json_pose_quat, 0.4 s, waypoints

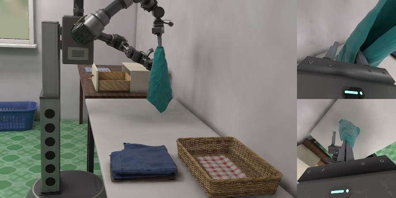R 571 -9 468, 12 0 -99, -44 -90 -5, 2. L 609 28 303, 69 -67 -29, -70 -72 0, 51. Base. Camera -23 -2166 666, 24 94 -24, 97 -23 6
{"right": {"position": [0.571, -0.009, 0.468], "rotation": [0.012, -0.972, 0.226, -0.061], "gripper": 0.002}, "left": {"position": [0.609, 0.028, 0.303], "rotation": [0.226, 0.743, -0.302, 0.553], "gripper": 0.051}, "base": [0.000, 0.000, 0.000]}

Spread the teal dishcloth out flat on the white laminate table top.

{"right": {"position": [0.571, -0.010, 0.468], "rotation": [0.013, -0.963, 0.262, -0.061], "gripper": 0.003}, "left": {"position": [0.609, 0.036, 0.274], "rotation": [0.221, 0.750, -0.305, 0.543]}}
